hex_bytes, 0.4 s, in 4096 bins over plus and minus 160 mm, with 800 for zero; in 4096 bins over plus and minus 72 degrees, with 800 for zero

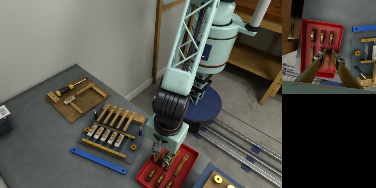R 89 749 362, 0 100 0, -81 0 58, 25. Base. Camera 785, 1 72 70, 100 -1 0

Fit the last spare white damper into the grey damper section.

7F5807710800800800DC5800800800
